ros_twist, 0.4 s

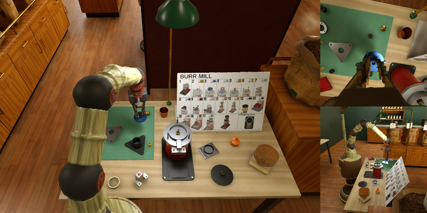R 500 -372 168, 1 0 -100, -27 -96 0, 20. Base. Camera -230 -119 1084, 59 -31 -75, -47 -88 -1

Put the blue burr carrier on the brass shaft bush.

twist: {linear: {x: -0.181, y: -0.106, z: 0.120}, angular: {x: -0.01, y: 0.01, z: 0.28}}
gripper: {position: 0.010}
cmd_vel: {linear: {x: 0.000, y: 0.000}, angular: {z: 0.000}}
